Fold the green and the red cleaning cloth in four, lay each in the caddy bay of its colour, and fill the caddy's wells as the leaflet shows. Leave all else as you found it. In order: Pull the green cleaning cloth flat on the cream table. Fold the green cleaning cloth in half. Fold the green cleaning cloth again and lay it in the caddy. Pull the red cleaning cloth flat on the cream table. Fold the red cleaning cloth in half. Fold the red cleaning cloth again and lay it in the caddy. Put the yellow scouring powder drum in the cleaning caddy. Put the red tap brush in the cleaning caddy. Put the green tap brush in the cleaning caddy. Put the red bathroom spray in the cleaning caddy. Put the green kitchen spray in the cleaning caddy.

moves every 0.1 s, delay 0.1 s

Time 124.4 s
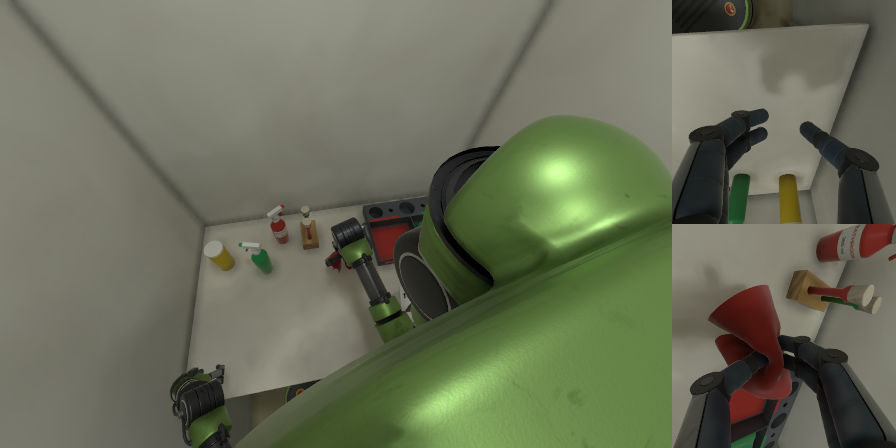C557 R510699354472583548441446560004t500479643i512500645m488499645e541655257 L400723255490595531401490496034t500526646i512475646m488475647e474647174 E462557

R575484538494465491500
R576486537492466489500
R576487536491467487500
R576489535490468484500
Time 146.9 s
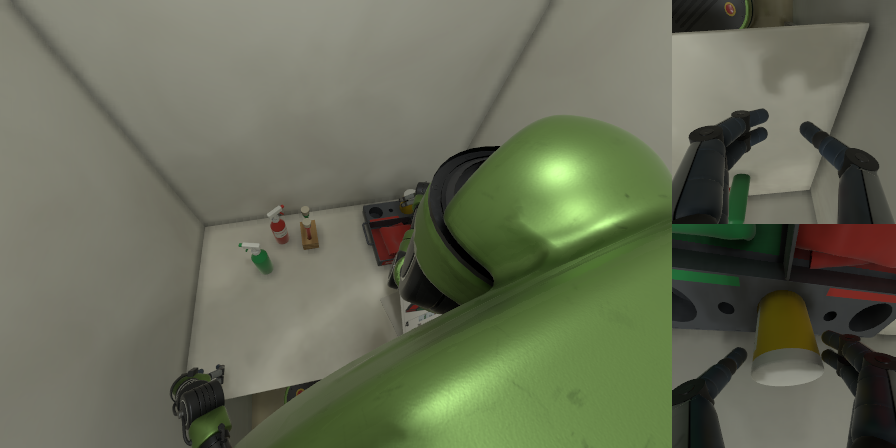C557 R584714418480587545408499461082t500450645i512549647m488549647e548651306 L400723255490595530401490496034t500526646i512475646m488475647e474647173 E462557

R481454493498498499500t500512500i500488500m500488500
R464460487496495498500t500504500i500497500m500497500
R444470481493493497500t500511498i500492499m500492499
R432477478491492497500t500512498i500491499m500491499
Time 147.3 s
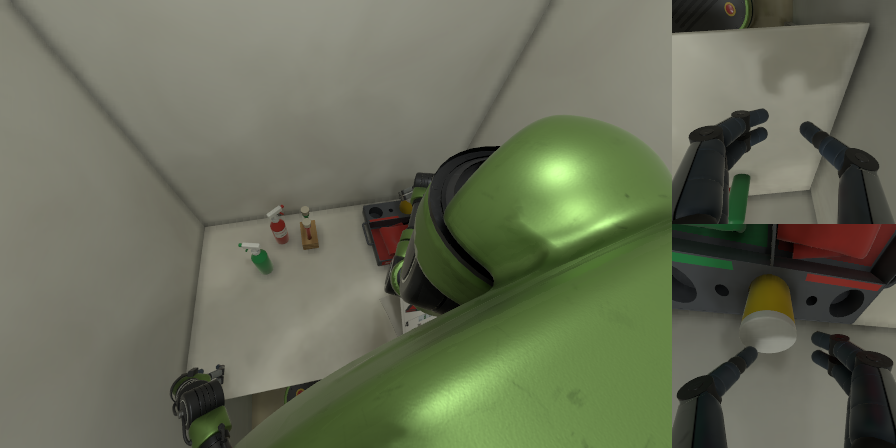C557 R575700415480589541409499458057t500464645i512537647m488537647e544653302 L400723255489595530401490496034t500526646i512475646m488475647e474647173 E462557

R425482476490491496500t500501500i500498500m500498500
R423484475490491496500t500495501
R422485475490491495500
R422487474490491496500
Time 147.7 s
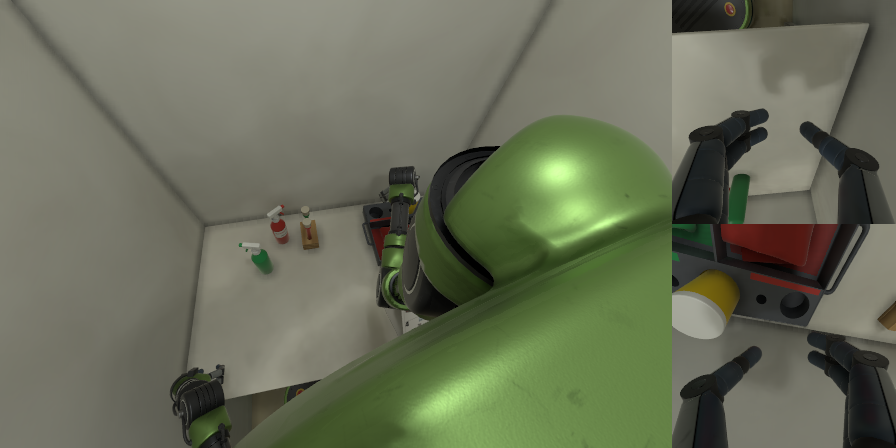C557 R554695408481593531413499450052t500466645i512534647m488534646e539655298 L400723255490595530401490496034t500526646i512475646m488475647e474647173 E462557

R422488475491491495500
R422489474491491495500
R421491474492492494500
R421492474492492494500
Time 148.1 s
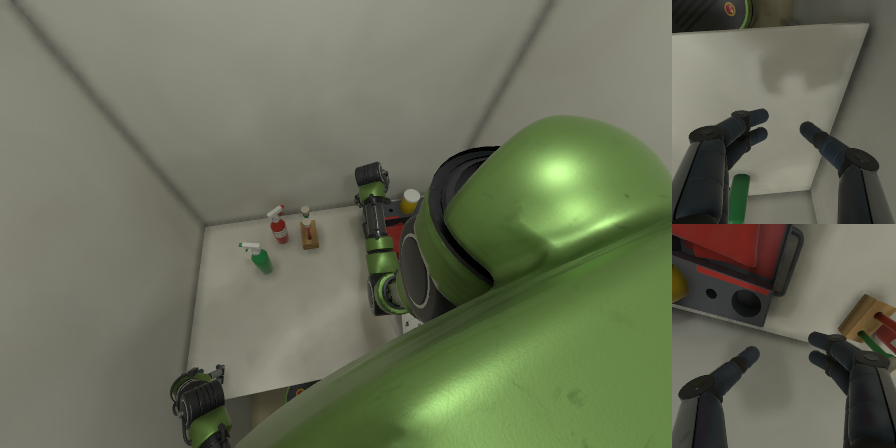C557 R525690399485597518419499441054t500464645i512535647m488535646e532655295 L400723255490595530401490496034t500526646i512475646m488475647e474647173 E462557

R420493475492492494500
R421494475492492494500
R421496474492493494500
R421497474493493494500
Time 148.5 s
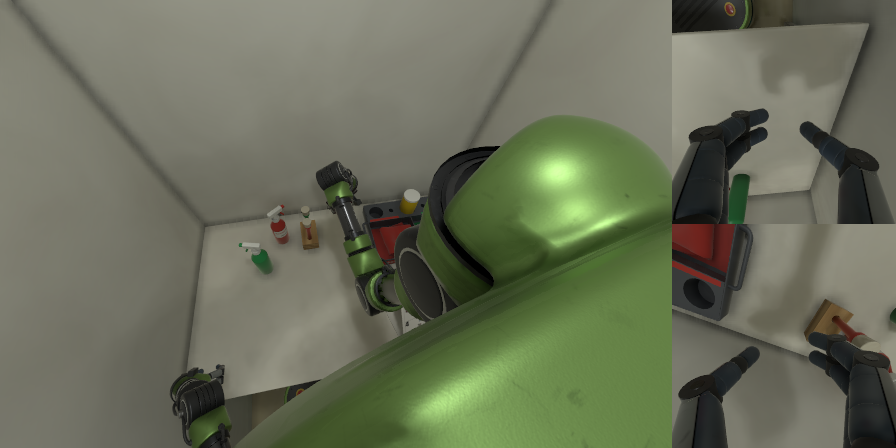C557 R499689390492599509424499435054t500464645i512535647m488535646e525654298 L401723255490595530401490496034t500526646i512475646m488475647e475647173 E462557

R422498474493493493500
R427500476494493493500
R446509482495495495500
R468517488
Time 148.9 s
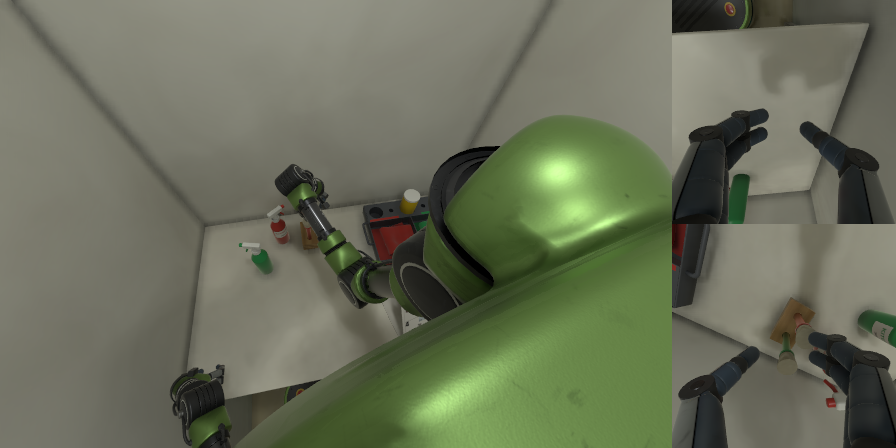C557 R475689383500600501429501429054t500464645i512535647m488535646e515651303 L401723255490595530401490496034t500526646i512475646m488475647e475647173 E462557

R487517494
hold
hold
hold
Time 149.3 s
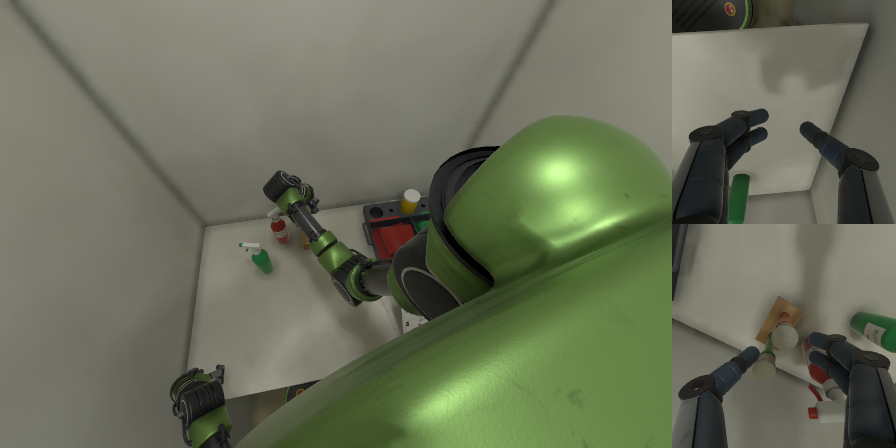C557 R471694381500600500430500429054t500464645i512535647m488535646e513651303 L401723255490595531401490496034t500526646i512475646m488475647e475647173 E462557

hold
hold
hold
hold
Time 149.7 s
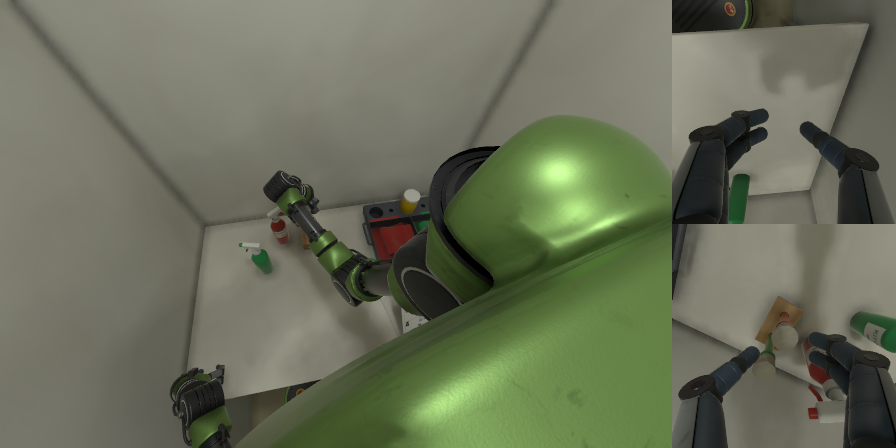C557 R471694381500600500430500429054t500464645i512535647m488535646e513651303 L401723255490595531401490496034t500526646i512475646m488475647e475647173 E462557

R502500500
hold
R502500500
hold
hold
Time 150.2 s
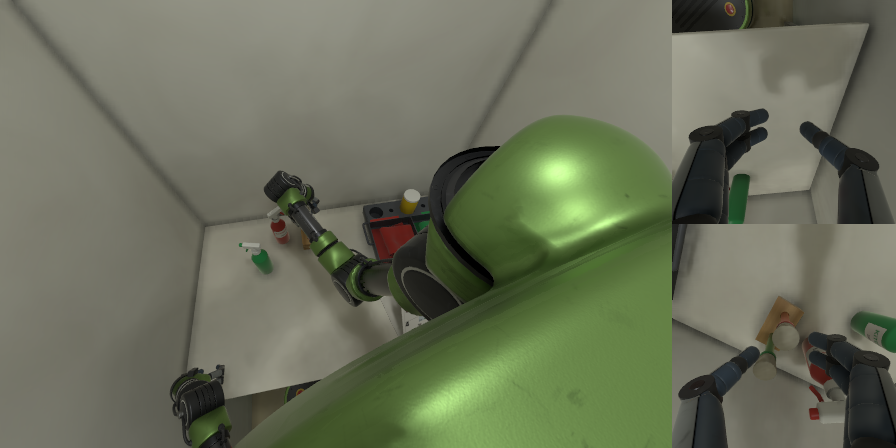C557 R472694382500600500430500429054t500464645i512535647m488535646e513651303 L401723255490595531401490496034t500526646i512475646m488475647e475647173 E462557

R503512498500499500500t500503500i500498500m500498500
R504524496t500511498i500491499m500492499
R505532496t500504500i500497500m500497500
R503530497t500512497i500490498m500490498
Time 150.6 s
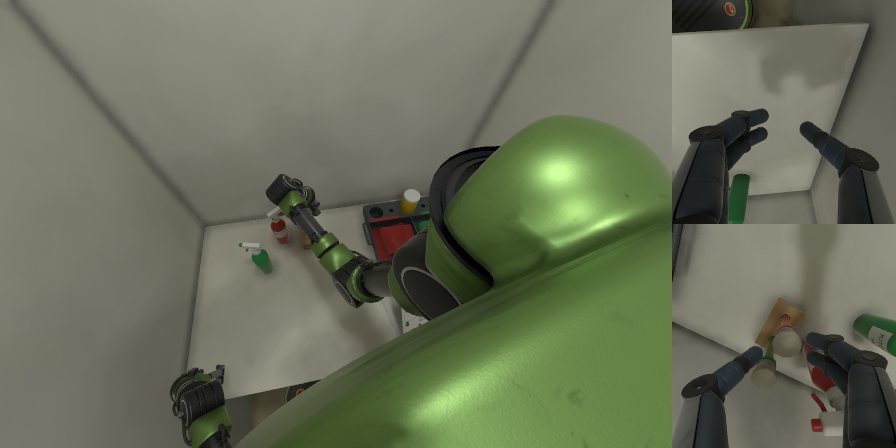C557 R473700381500600500431500428042t500471645i512530646m488530646e514651301 L401723255490595531401490496034t500526646i512475646m488475647e475647173 E462557

R501519499t500496501i500502501m500501501
R500510499i500503501
Ri500505501
Rm500502500
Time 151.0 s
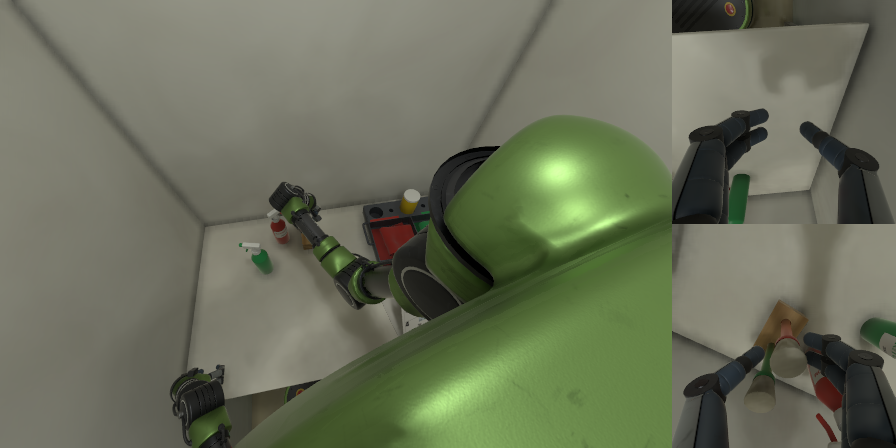C557 R473705381500600500430500428046t500468645i512531647m488531647e515651301 L401723255490595530401490496034t500526646i512475646m488475647e475647173 E462557

R501499499
hold
Rt500505500i500495500m500495500
hold
Rt500505500i500495500m500495500
Rt500505500i500495500m500495500
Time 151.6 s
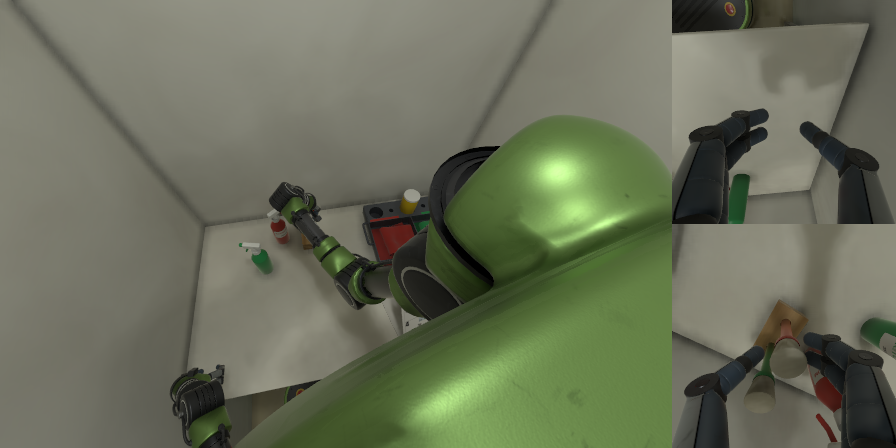C557 R473705381500600500431500428039t500471646i512528647m488527647e515652301 L401723255490595531401490496034t500526646i512475646m488475647e475647173 E462557

Rt500505500i500495500m500495500
Rt500505500i500495500m500495500
Rt500505500i500495500m500495500
Rt500505500i500495500m500495500
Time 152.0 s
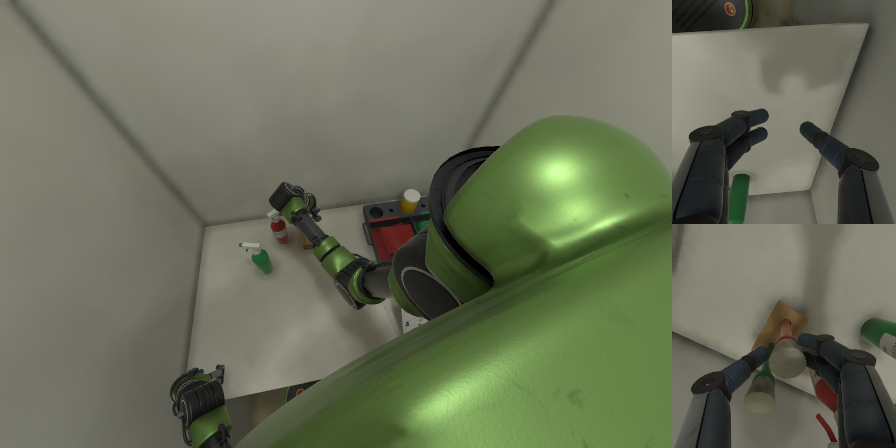C557 R473705381500600500431500428028t500477645i512522647m488522647e515652301 L401723255490595531401490496034t500526646i512475646m488475647e475647173 E462557

Rt500505500i500495500m500495500
Rt500499500i500494500m500500499
Rt500507497i500495498m500494498
Rt500520491i500486494m500485494
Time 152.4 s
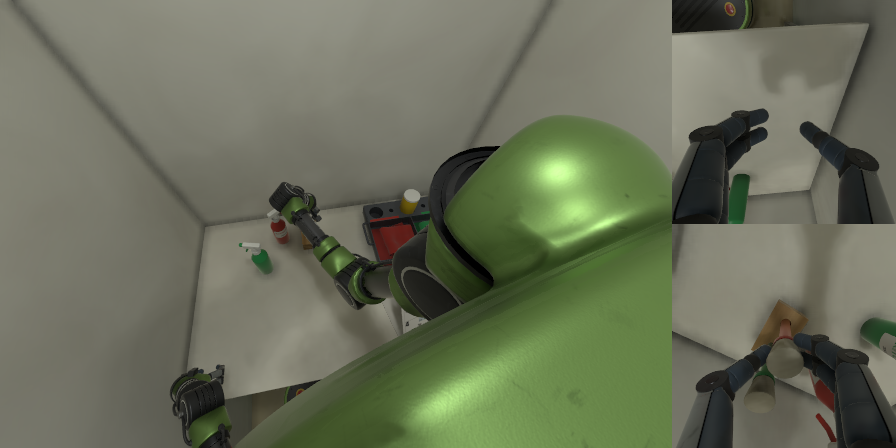C557 R473705381500600500431500428023t500479646i512518647m488519646e515652301 L401723255490595531401490496034t500526646i512475646m488475647e475647173 E462557

Rt500526488i500483492m500481493
Rt500523490
R501491499
R501476499
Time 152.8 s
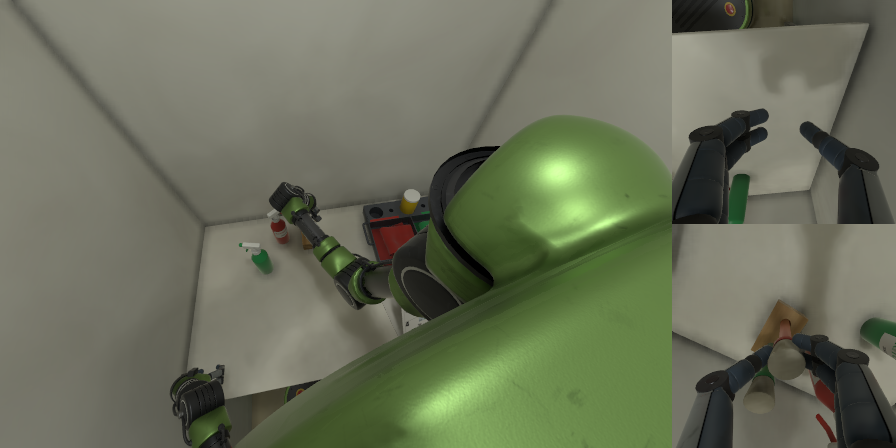C557 R473705381500600500431500428020t500482644i512517646m488519646e515652301 L401723255490595531401490496034t500526646i512475646m488475647e475647173 E462557

R501462500
R501454500
R511458504500499499500
R528469510500498499500t500523490i500482493m500480493
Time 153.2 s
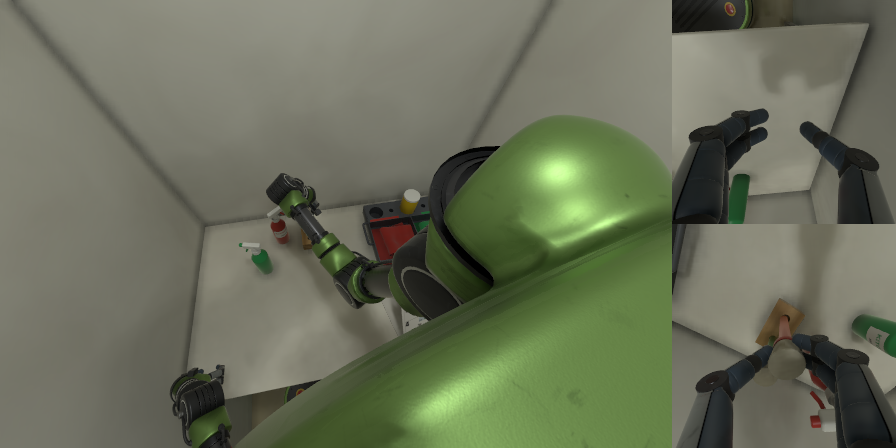C557 R473694381500600500431500428020t500482644i512517646m488519646e514651301 L401723255490595531401490496034t500526646i512475646m488475647e475647173 E462557

R548481517500496499500t500522490i500483493
R562491522500495500500m500481493
R570495526500494500500t500521491
R573497527500494500500
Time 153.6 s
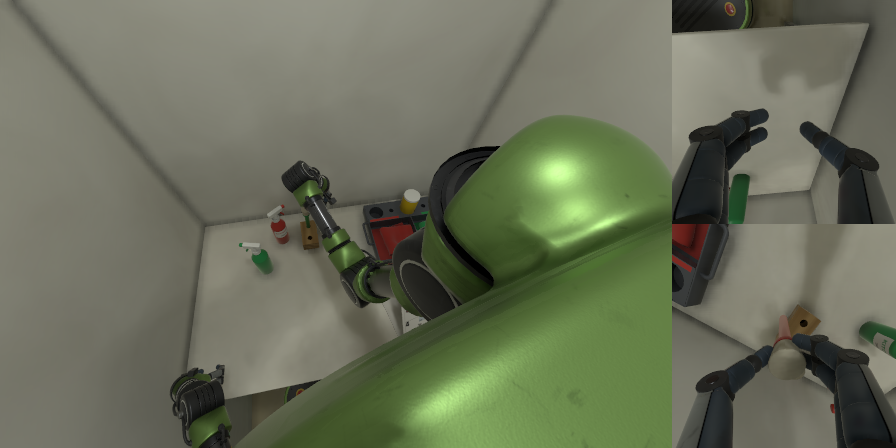C557 R491687388500600500434500425020t500482644i512517646m488519646e521652302 L401723255490595531401490496034t500526646i512475646m488475647e475647173 E462557

R574497527501494500500
R573498527501495500500t500523490i500482493m500480492
R573498527501495500500
R573498527501495499500t500526487i500480491m500477490
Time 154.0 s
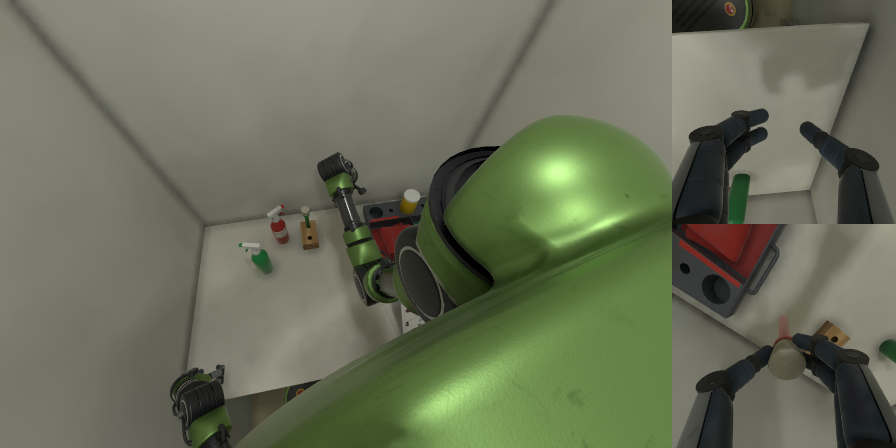C557 R512687396500600500439499421019t500482644i512517646m488519646e526653302 L401723255490595531401490496034t500526646i512475646m488475647e475647173 E462557

R573498526501494499500t500528486i500477490m500475489
R573498526501494499500t500530484i500476489m500474488
R573498526501494500500t500529485
R573497527501494500500
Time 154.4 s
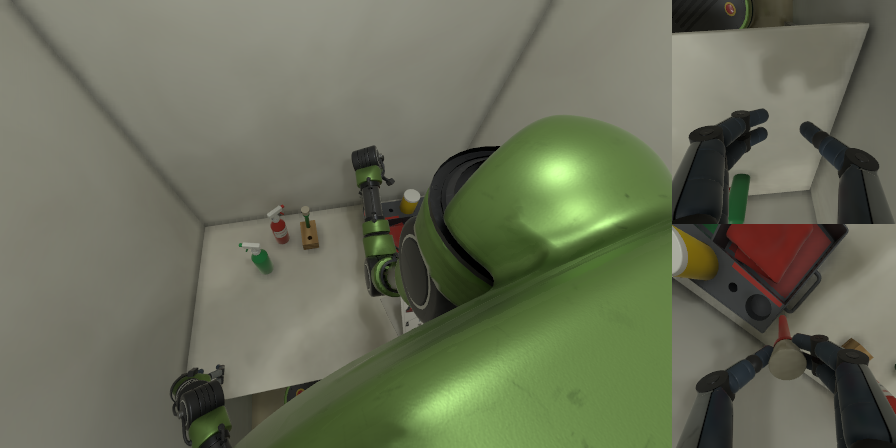C557 R539686406500600500445500417019t500482644i512517646m488519646e534652308 L401723255490595531401490496034t500526646i512475646m488475647e475647173 E462557

R571499525501494500500
R567500524501495499500
R553506518501496499500
R532514511
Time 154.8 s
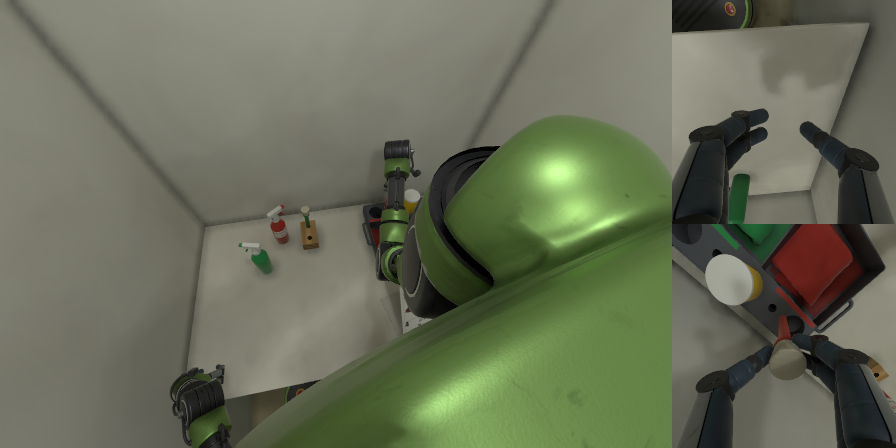C558 R561687414500600500450500413019t500482644i512517646m488519646e541648315 L400723255490595530401490496034t500526646i512475646m488475647e474647173 E462557

R514516504
hold
Rt500524489i500480491m500477490
Rt500520492i500483493m500480492
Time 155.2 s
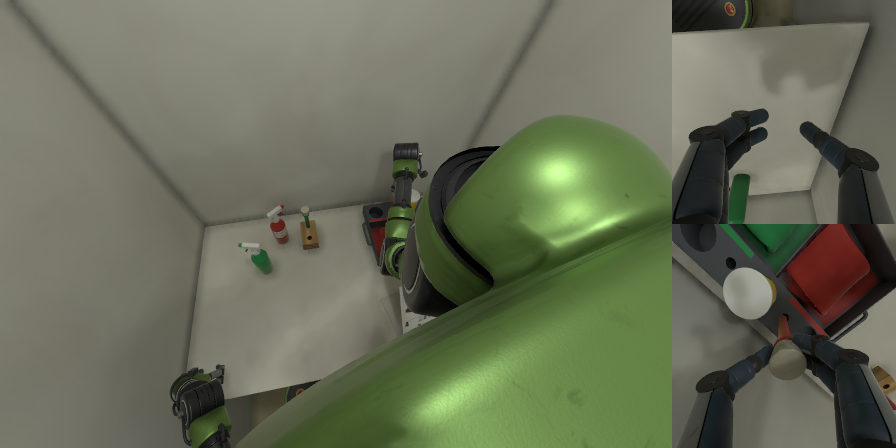C558 R565691416500600500451500413019t500482644i512517646m488519646e542648316 L400723255490595530401490496034t500526646i512475646m488475647e474647173 E462557

R500499498
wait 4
R499498498
hold
hold
hold
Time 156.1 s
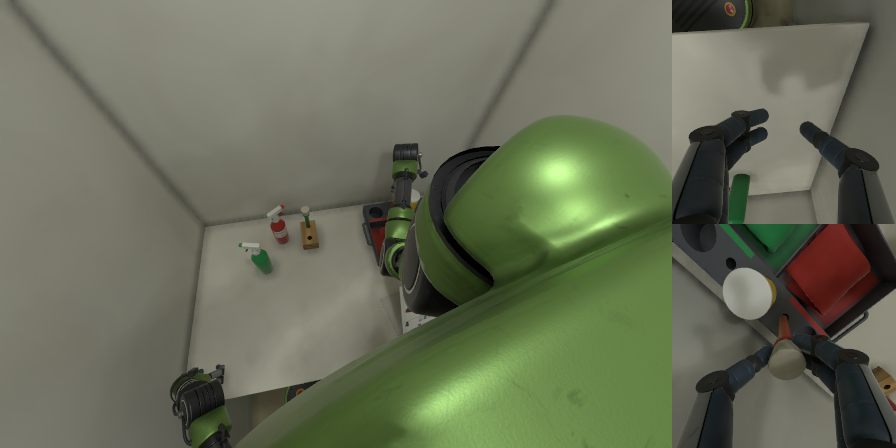C557 R565691416500600500451501413019t500482644i512517646m488519646e542648316 L400723255490595530401490496034t500526646i512475646m488475647e474647173 E462557

R500499498
R500500498499500502500
R501501499498500503500
R501502499
R501504499
R500506498
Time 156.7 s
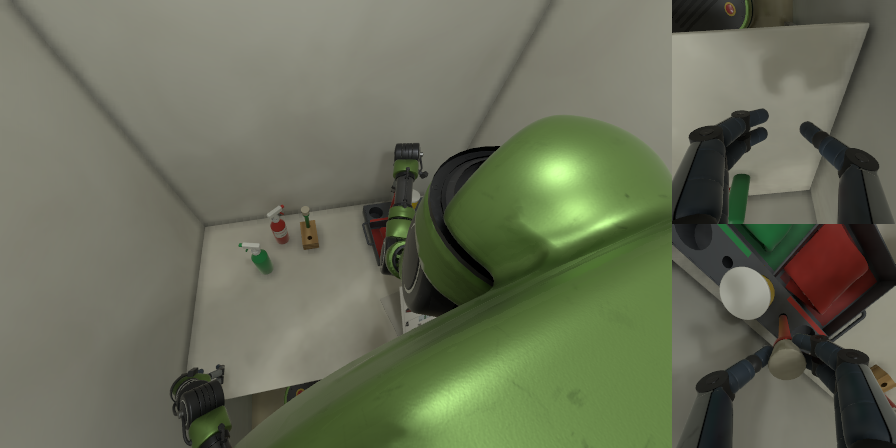C557 R565692416498600499451498413019t500482644i512517646m488519646e542648317 L400723255490595530401490496034t500526646i512475646m488475647e474647173 E462557

R500506498
R500506498
R500506499
R500506499
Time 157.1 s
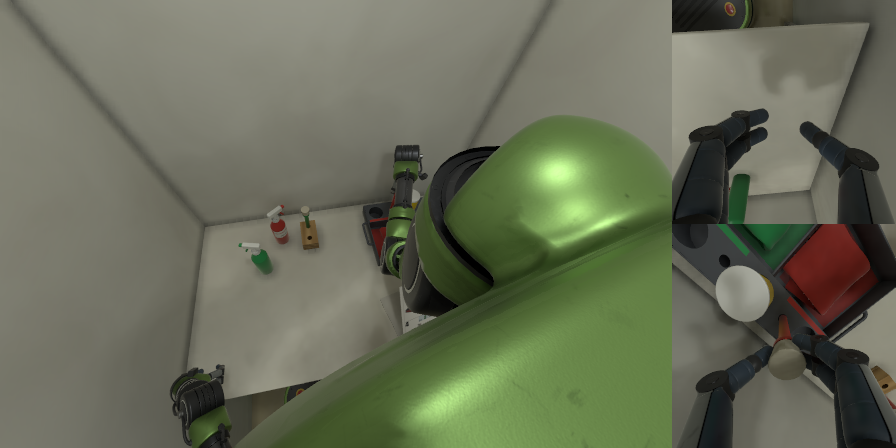C557 R565695416498600499451498413019t500482644i512517646m488519646e542648316 L400723255490595530401490496034t500526646i512475646m488475647e474647173 E462557

hold
hold
R500499498
hold
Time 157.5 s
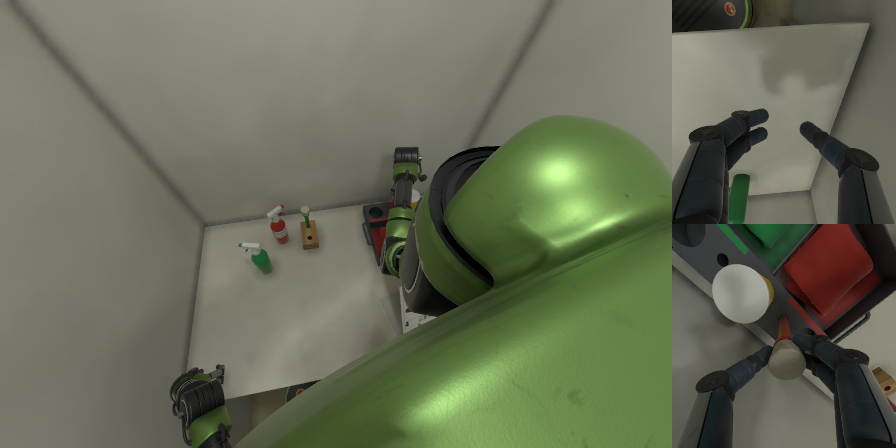C558 R565696416498600499451498413019t500482644i512517646m488519646e542648316 L400723255490595530401490496034t500526646i512475646m488475647e474647173 E462557

hold
R500507499
R500516499
R499524498
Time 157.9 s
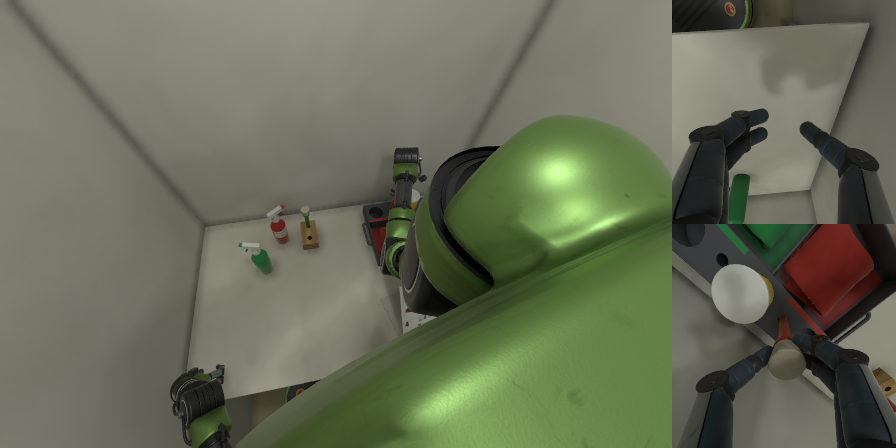C557 R565698416498600499451498413019t500482644i512517646m488519646e542648316 L400723255490595530401490496034t500526646i512475646m488475647e474647173 E462557

R499524498
R500521498
R500515499
R500509498
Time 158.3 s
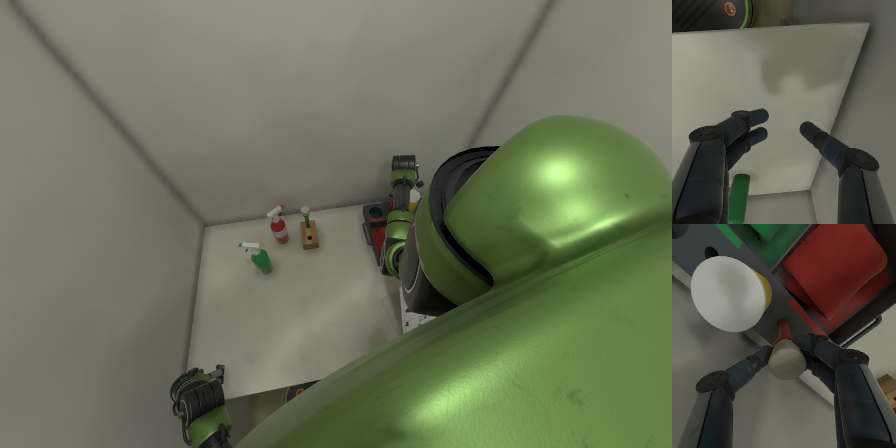C558 R565706416498600498451498413019t500482644i512517646m488519646e542648316 L400723255490595530401490496034t500526646i512475646m488475647e474647173 E462557

hold
hold
hold
Rt500510497i500491497m500489497
Rt500501500i500499500m500499500
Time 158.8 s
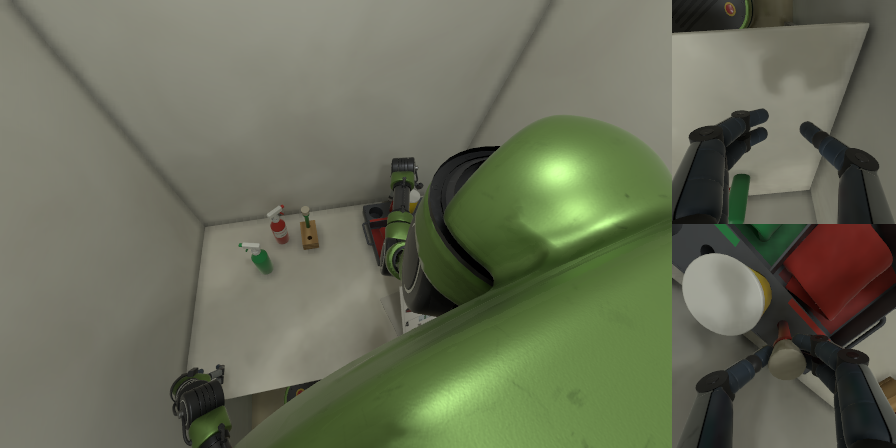C557 R565707416498600499451498413022t500480645i512518646m488520647e542648316 L400723255490595530401490496034t500526646i512475646m488475647e474647173 E462557

Rt500499500i500501500m500501500
R500500499t500498500i500503500m500503500
Rt500497500i500504500m500504500
Rt500492500i500509500m500508500
R500499499500500500500t500490500i500510500m500509500
hold
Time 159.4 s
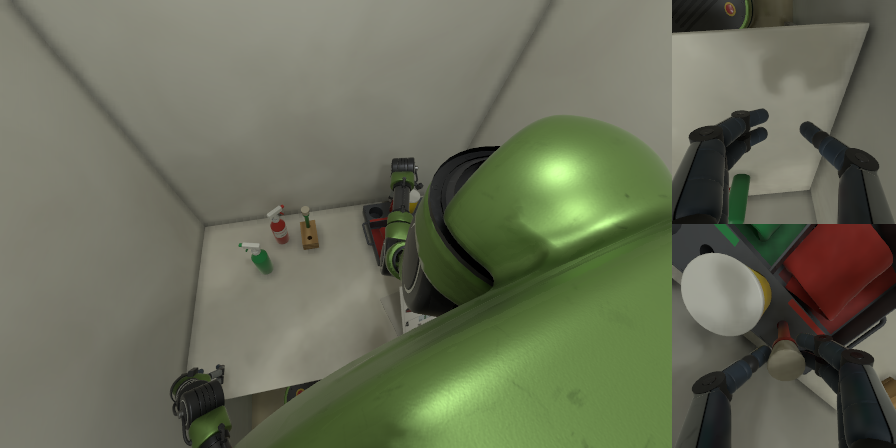C558 R565707415498600498451498413034t500474645i512525646m488526647e542648316 L400723255490595530401490496034t500526646i512475646m488475647e474647173 E462557

hold
hold
hold
Rt500500501
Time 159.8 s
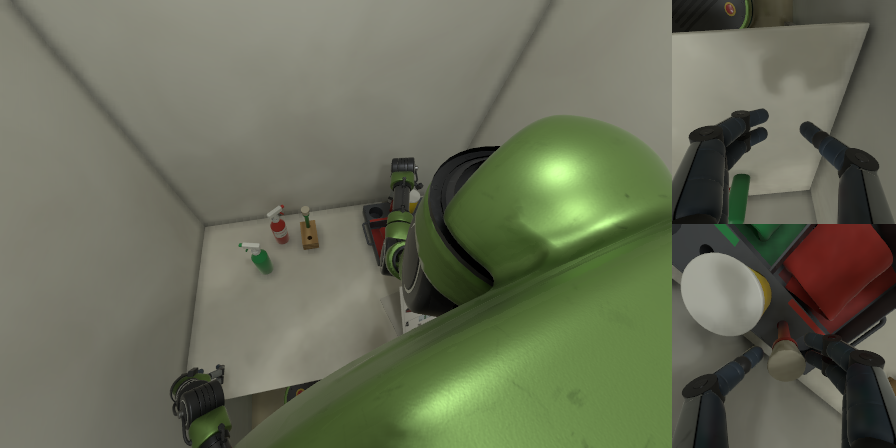C557 R565707416498600498451497413045t500469645i512530646m488531647e542648316 L400723255490595530401490496034t500526646i512475646m488475647e474647173 E462557

hold
hold
hold
hold
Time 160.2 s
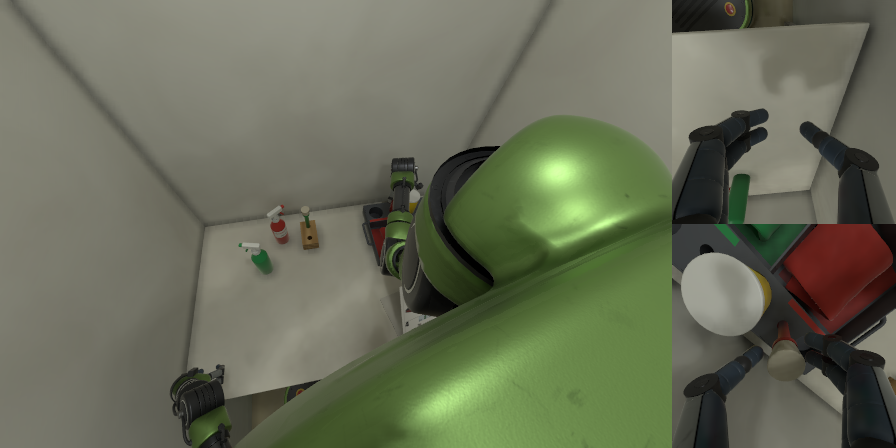C557 R565707416498600498451497413045t500469646i512530646m488531647e542648316 L400723255490595530401490496034t500526646i512475646m488475647e474647173 E462557

hold
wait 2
R500480499500501501500t500495500i500505500m500504500
R498463498499503502500
R491455497497510508500
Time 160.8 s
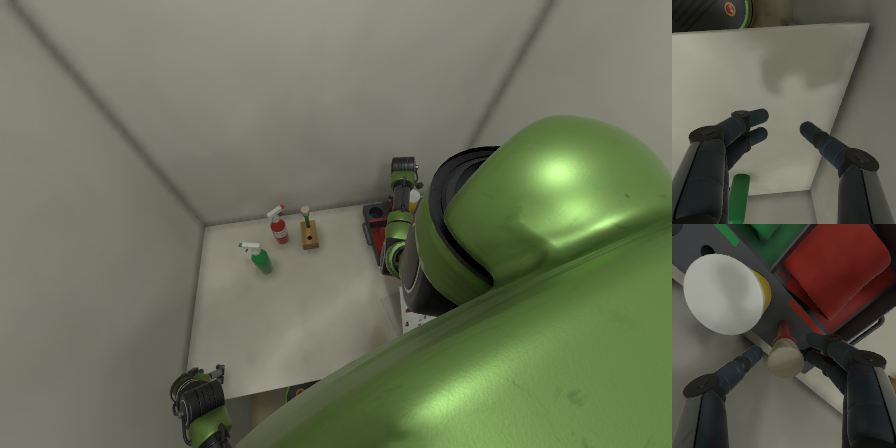C558 R565705416497600498451497413049t500466646i512532646m488533647e542648316 L400723255490595530401490496034t500526646i512475646m488475647e474647173 E462557

R483460495494518515500
R475470493492527523500
R470477492491533527500
R466483491491537530500
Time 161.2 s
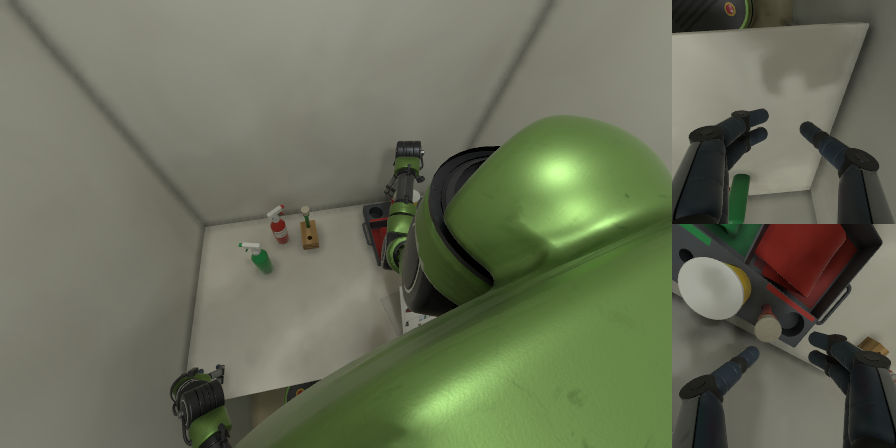C557 R559692414479598495435482426054t500464646i512535646m488535647e543646319 L400723255490595530401490496034t500526646i512475646m488475647e474647173 E462557

R464486490493539530500
R464489489494541528500
R464491488495541526500
R463492488495541524500
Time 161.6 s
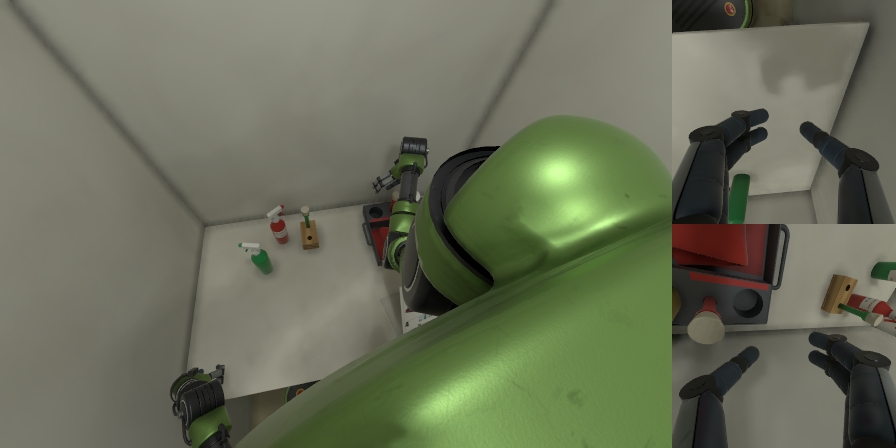C558 R544688411445583508420450467054t500464646i512535646m488535647e544647317 L400723255490595530401490496034t500526646i512475646m488475647e474647173 E462557

R463493489495541523500
R462494489494541521500
R462495489493541519500
R462496488492540517500
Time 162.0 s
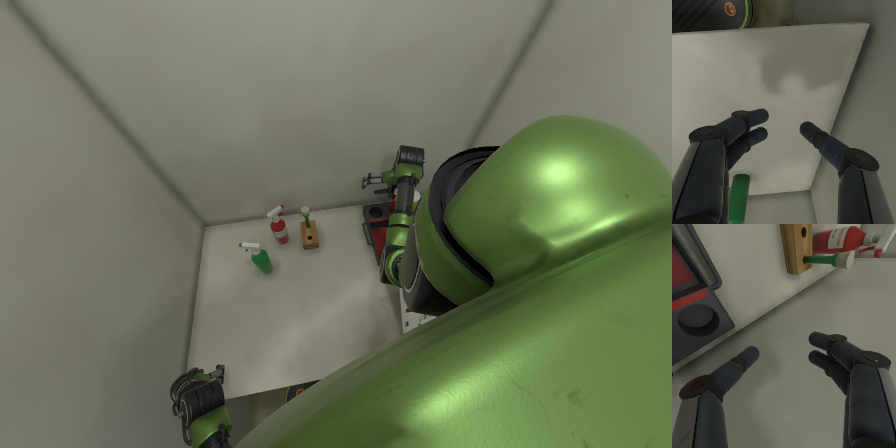C557 R533686409436571529426433502054t500464646i512535646m488535647e542650311 L400723255490595530401490496034t500526646i512475646m488475647e474647173 E462557

R462496489491540515500
R462496489491540514500
R462496489490540513500
R462497489489539512500
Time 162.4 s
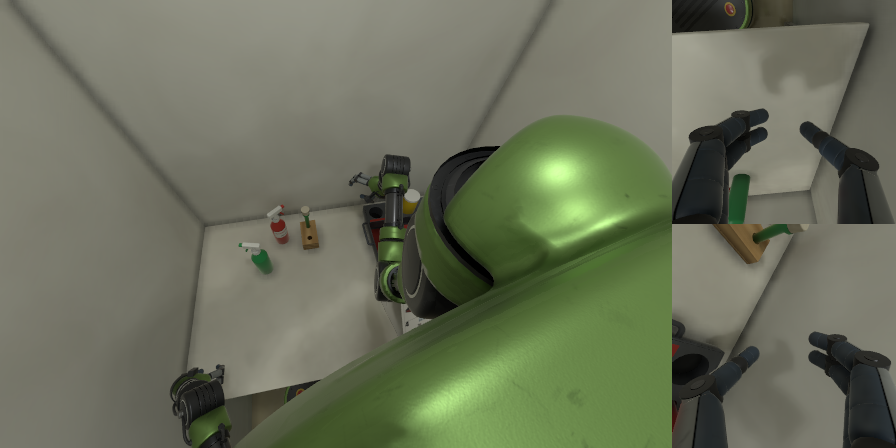C557 R519684406445564554452423543054t500464646i512535646m488535647e537654300 L400723255490595530401490496034t500526646i512475646m488475647e474647173 E462557

R462497490487539512500
R461498491486539511500
R461498491485539510500
R460499491484540509500
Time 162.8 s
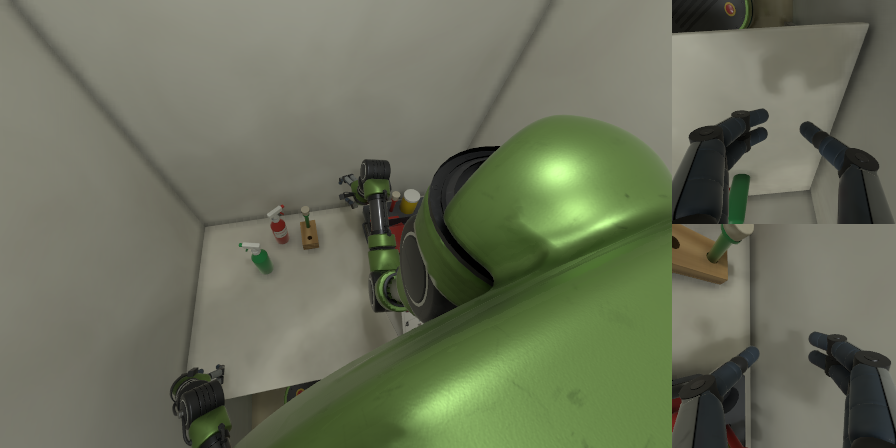C557 R508684404461566564483427566054t500464646i512535646m488535647e534655297 L400723255490595530401490496034t500526646i512475646m488475647e474647173 E462557

R459499491482540508500
R458500491480540507500
R457500491477540506500
R457502492474540505500
